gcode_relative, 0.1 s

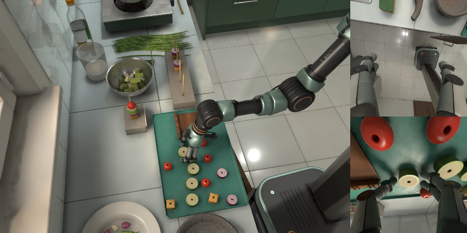R 635 -195 25, 37 2 -93, 9 99 5, 49, tips 0 -34 146, 12 32 146, -12 33 146. L 411 363 278, 0 0 -100, 0 -100 0, 126, tips 0 75 145, 12 -74 147, -12 -74 147. Base. Camera 768 300 1014, -12 -55 -82, -97 25 -3

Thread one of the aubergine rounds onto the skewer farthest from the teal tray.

T1 G91 G1 X0.0 Y0.0 Z0.0 A0.0 B0.0 C0.0 S40.1
